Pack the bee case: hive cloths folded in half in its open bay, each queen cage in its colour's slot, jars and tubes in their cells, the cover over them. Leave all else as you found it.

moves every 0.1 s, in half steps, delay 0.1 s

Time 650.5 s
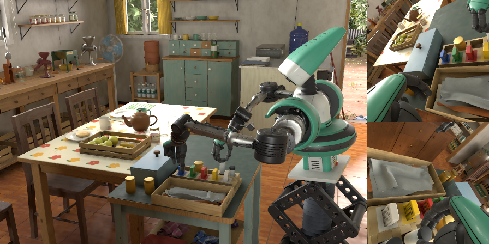C517 R541670653498600503407499464020t515529624i523563625m507564626r490543556l478542551e609611734 L492649594500600500533500405057t515489624i524417625m506417625r490460566l478461559e564603520

R501510502
R500508500
hold
hold
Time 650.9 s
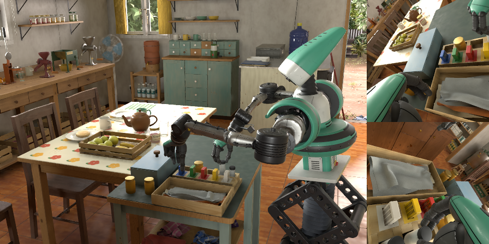C517 R541672653498600503407499464020t515529624i523563625m507564626r490543556l478542551e609612734 L492649594500600500533500405057t515489624i524417625m506417625r490460566l478461559e564603520

hold
R500506500
R500512500
R502518499
R500518500
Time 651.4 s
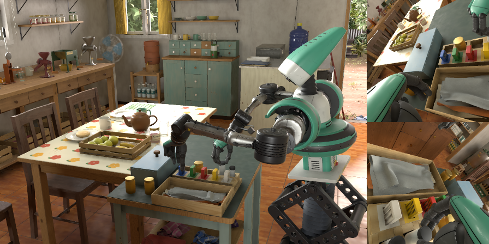C517 R541673653498600503407499464020t515529624i523563625m507564626r490543556l478542551e609613734 L492649594500600500533500405057t515489624i524417625m506417625r490460566l478461559e564603520

R500518500
R500514500
R502508499
hold
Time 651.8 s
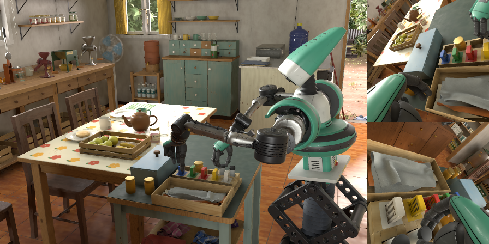C517 R541677653498600503407499464020t515529624i523563625m507564626r490543556l478542551e609615734 L492649594500600500533500405057t515489624i524417625m506417625r490460566l478461559e564603520

hold
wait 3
Rt500513496i500496499m499492496
Rt500506498i500498499m499496498
Rt501500500i499500500m501500500
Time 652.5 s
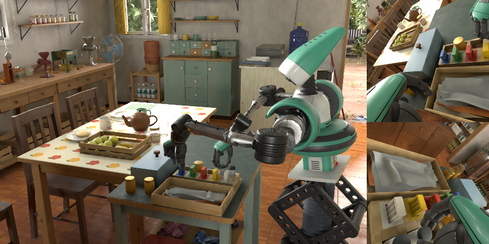C517 R542677653498600503407499464020t515529624i524563625m506564625r490543556l478542551e609615734 L492649594500600500533500405057t515489624i524417625m506417625r490460566l478461559e564603520

Rt500499500i500501500m501501500
Rt500498500i500502500m501502500
Rt500498500i500503500m500502500
Rm500502500
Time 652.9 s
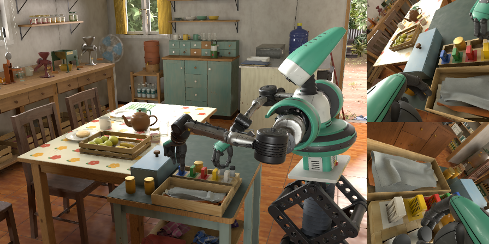C517 R542677653498600503407499464024t515526624i524565625m507566625r490543556l478542551e609615734 L492649594500600500533500405057t515489624i524417625m506417625r490460566l478461559e564603520

R500500500t500496500i500504500m500505500r500499501l500499501
Rt500497500r500498504l500500503
Ri500503501m499503500r500499503l500499504
Rr500499507l501498506
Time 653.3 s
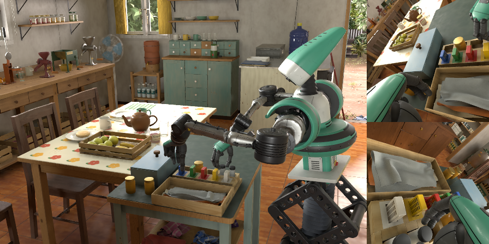C517 R542677653498600503407499464031t515523624i524569625m507570625r490541558l478542553e609615734 L492649594500600500533500405057t515489624i524417625m506417625r490460566l478461559e564603520

Rr500499505l500498503
Rr500499505l500499502
Rl500500502
Rr500500502
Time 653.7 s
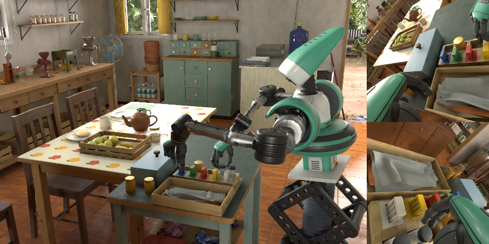C517 R542677653498600503407499464033t515523624i523570626m506571625r490540565l478540558e609615734 L492649594500600500533500405057t515489624i524417625m506417625r490460566l478461559e564603520

hold
R501492502e498488501 L498500501
R501478502l501499501 L495502504
R500466500i500501500 L491504509t500501500i500499500
R500460500 L487506515
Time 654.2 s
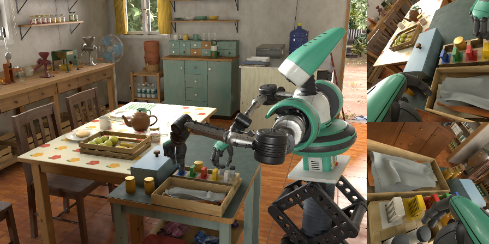C517 R542674653498600503407499464033t515523624i523570626m506571625r490540566l479539559e609612734 L491649594500600500533500405057t515489624i524417625m506417625r490460566l478461559e563604521

R505458515499502498500t500498500i500503500m500503500 L476510525500504500500m500499500
R515452540496506497500 L462514541500508500500i500499500
R523452566496510497500t500496500i500504500m500504500 L452518552500508500500t500501500m500498500
R531458583496512497500e575476548 L450520558i500499500m500499500
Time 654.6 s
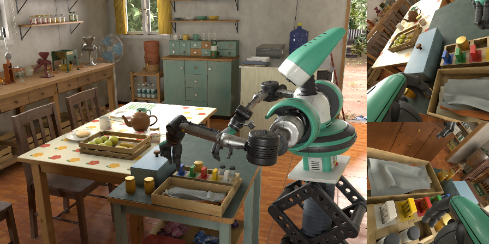C517 R544665658499600502406500466037t515521624i523573626m506573625r490540566l479539560e615608739 L485652601500600501529500404058t515490624i524416625m506416625r490460566l478461559e553608526

R535466590496514497500t500496500i500503500m500503500e583478547 L454518556498496501500t500501500i500499500m500499500
R537474586499516498500e584486541 L456516552499486503500
R537480586500518500500t500497500i500502500m500502500e586496536 L461516548501476502500t500501500i500499500m500499500
R538482588500518500500e590494530 L463514547501472502500
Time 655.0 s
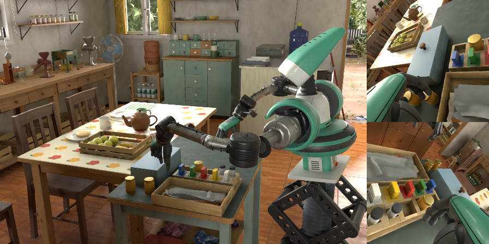C517 R551659676500600500403500476044t515517624i523576626m506576626r490540566l479539560e633605748 L476655612500600500534500406060t515491624i524415625m506415625r490460566l478461559e544612535

R542486591499518498500t500498500i500502500m500502500e594496524 L466516545500472500500
R542486591501518497500 L466514545499474503500
R542488591502518499500t500498500i500502500m500502500 L471516541499474503500t500501500i500499500
R542488591502516499500 L474516537500472500500
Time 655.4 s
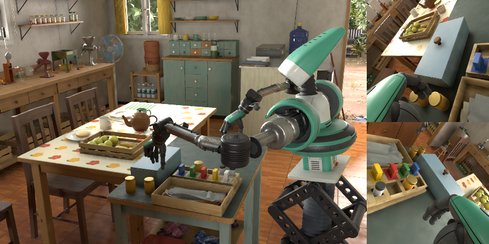C517 R559656695500600500401500489048t515515624i524578626m506578626r490540566l479539560e653605752 L469659621500600500551500414061t515491624i524415625m506415625r490460566l478461559e538615541

R544488587500516500500t500498500i500503500m500502500 L478516533500474500500m500499500
R544490586500518500500t500498500 L480518527501478502500
R544492581499518498500t500497500i500503500m500503500 L482520522499482503500
R544490577501516497500 L485520519500486500500
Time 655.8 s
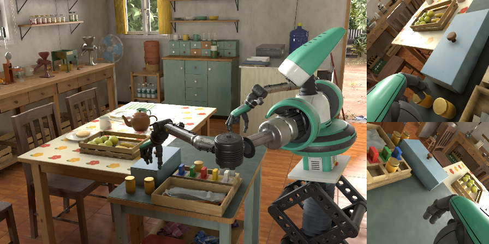C517 R568654713499600500400499502052t515513624i524581626m506580626r490540566l479539560e671607750 L464663628500600500565500424063t515492624i524414625m506414625r490460566l478461559e535617547

R543490575502514499500t500497500i500503500m500503500 L487522515500488500500t500501500
R542492573500514500500 L488522512500490500500
R542494569500514500500t500497500i500503500m500503500 L490522512500492500500
R539492563500514500500 L493520508501492502500
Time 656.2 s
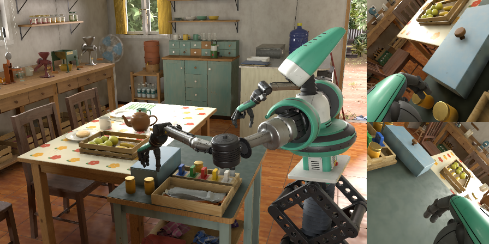C517 R577652728500600500401500512058t515510624i524584626m506583626r490540566l479539560e686608746 L461667631501600500571500430063t515492624i524414625m506414625r490460566l478461559e533618550

R530494548500512500500 L495516504501494502500
R514498524
R503500505
hold
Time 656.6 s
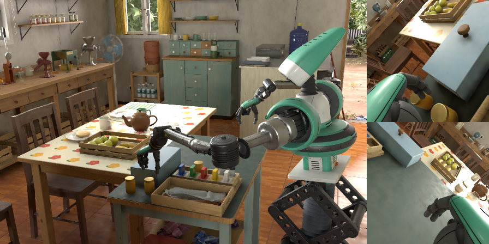C517 R582651736499600500402499519061t515509624i524585626m506585626r490540566l479539560e691608744 L460670632500600501574500432063t515492624i524414625m506414625r490460566l478461559e533619551

L500500500
L496508502t500499500i500501500m500501500
L488520503
L487534504t501497500i500502500
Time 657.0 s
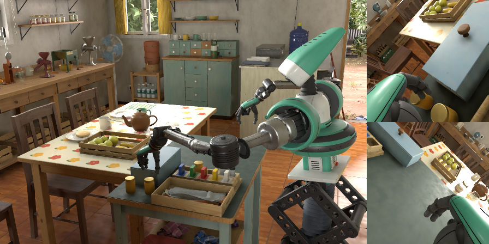C517 R582651736499600500402500519061t515509624i524585626m506585626r490540566l479539560e690608744 L460671632500600500574500432063t515492624i524414625m506414625r490460566l478461559e533620552

L490540503t501492500i500504500m500504500r500500498l501499499
L498542501t500499500i500501500m500501500r500499500l501500500e498506505
L500540500r500500501
L500530500i500498500r500500501l500500501
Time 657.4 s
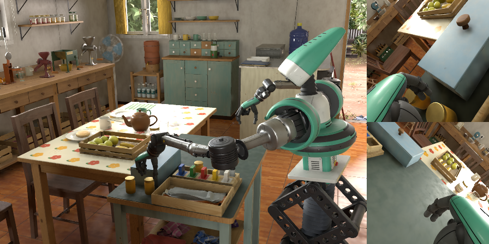C517 R582651736500600500402500519061t515509624i524585626m506585625r490540566l479539560e690608744 L458679633500600500573500432056t515488624i524417625m506417625r490460565l479461559e532622553

Lt500502500
hold
hold
Lt500497500i500503500m500503500
Lt500495500i500505500m500505500
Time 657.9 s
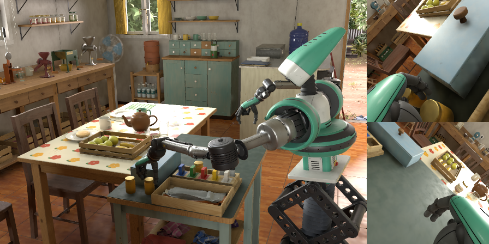C517 R582651736500600500402500519061t515509624i524585626m506585626r490540566l479539560e690608744 L458682633500600500573500432059t515490624i524416625m506416625r490460566l479461560e532622554

Li500505500m500505500
Lt500496500i500505500m500505500
Lt500496500i500505500m500505500
Lt500496500i500505500m500505500
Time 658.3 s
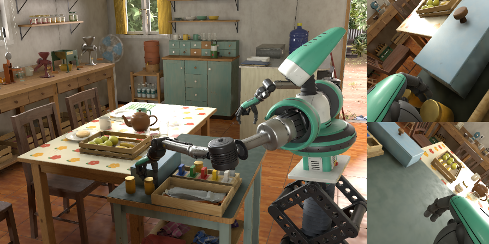C517 R582651736500600500402500519061t515509624i524585626m506585626r490540566l479539560e690608744 L458682633500600500573500432047t515485624i524422625m506423625r490460566l479461560e532622553

Lt500496500i500505500m500505500
Lt500496500i500505500m500505500
Lt500496500i500505500m500505500
Lt500496500i500505500m500501500
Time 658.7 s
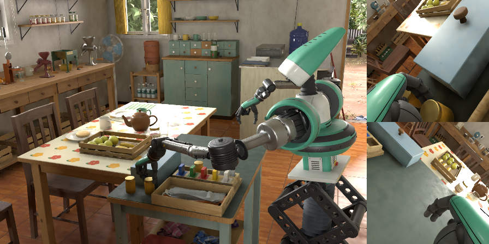C517 R582651736500600500402500519061t515509624i524585626m506585626r490540566l479539560e690608744 L458682633500600500573500432038t515481625i524428625m506428626r490460566l479461560e532622553

Lt500501500i500505500
Lt500496499i500501499m500503499
Lt501489498i499504499m500506498r500500498l500500498
Lt501485497i499504499m500507498r500500497
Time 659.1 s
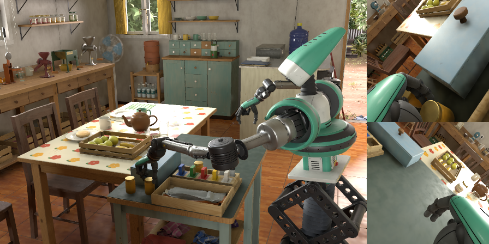C517 R582651736500600500402500519061t515509624i524585626m506585626r490540566l479539560e690608744 L458682633500600500573500432036t515480624i524430625m506429625r490460566l479461559e532622554

Li499505499l501500497
Li499506499r500500497
Lm499507498r500500497l501499497
Lr500500497
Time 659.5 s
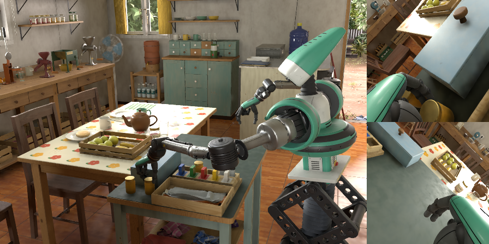C517 R582651736500600500402500519061t515509624i524585626m506585626r490540566l479539560e690608744 L458682633500600500573500432035t515479624i524430625m506429625r490460562l479461556e532622553

Lt501486498r500500497l500500498
Li499507498r500500497l500500498
Lt501486497m500508498l500500498
Lt501485497r500499497l500499498
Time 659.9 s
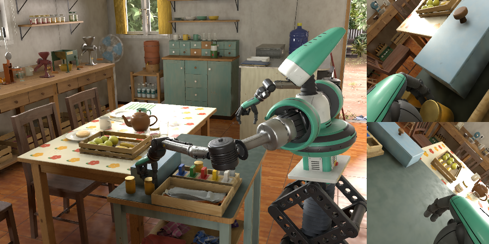C517 R582651736500600500402500519061t515509624i524585626m506585626r490540566l479539560e690608744 L458682633500600500573500432035t515479624i523430625m506429625r491460559l479460553e532622553

L500492500l500499498
L500482500
L500472500t500484497r499499499l500499499
L502466499
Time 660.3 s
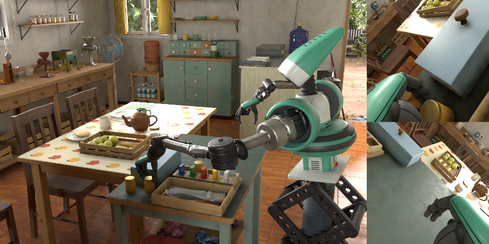C517 R582651736500600500402500519061t515509624i524585626m506585625r490540566l479539560e690608744 L458679633500600500573500432034t515479624i523430625m506429625r490459557l478459551e532622553

L504456498t501483496i499508498m500509497r499498499
L506446499500504500500
L512434497499506498500
L517430498499508498500
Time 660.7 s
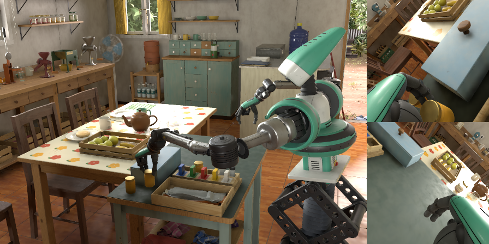C517 R582651736500600500402500519061t515509624i524585626m506585626r490540566l479539560e690608744 L459669632500600500572500431034t515479624i523430625m506429625r490457556l478458551e532619552

L522438500500510500500
L529452508500514500500
L544466527500522500500
L564476549500528500500
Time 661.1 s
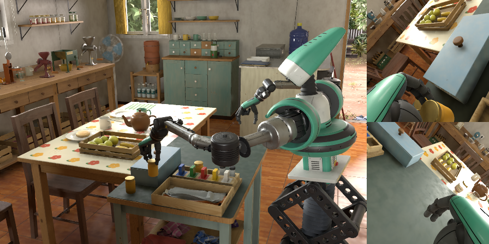C517 R582651736500600500402500519061t515509624i524585626m506585626r490540566l479539560e690608744 L465659634500600500565500424034t515479624i523430625m506429625r490457556l478458551e533616550

L576482565500530500500e494494510
L582486574500530500500e489494519
L575492573500528500500
L566498568499524498500
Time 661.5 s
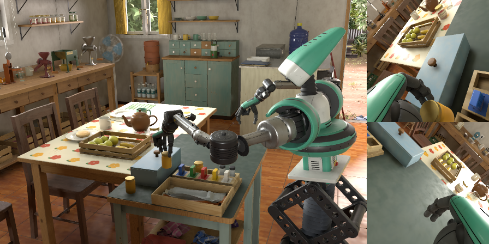C517 R582651736500600500402500519061t515509624i524585626m506585626r490540566l479539560e690608744 L481656649499600500547500412034t515479624i523431625m506429625r490457556l478458551e531616553

L558502565499520498500
L555504567500518500500
L551504564502516499500
L546504558502516499500
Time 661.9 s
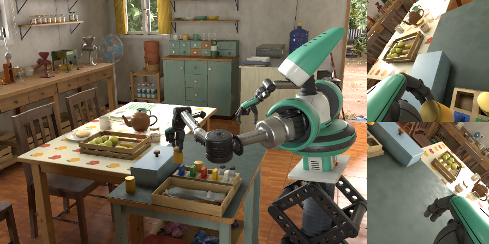C517 R582651736500600500402500519061t515509624i524585626m506585626r490540566l479539560e690608744 L493657662500600500535500406034t515479624i523431625m506429625r490457556l478458551e528618561

L535506545502516499500
L525508533500514500500e493498521
L516512519500510500500e495498513
L509514509
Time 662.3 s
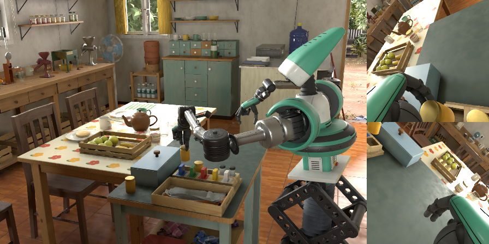C517 R582651736500600500402500519061t515509624i524585626m506585626r490540566l479539560e690609744 L498659670500600500526500403034t515479624i523430625m506429625r490457556l478458551e527618566

L505522502
L503526501
L502530499
L502528499
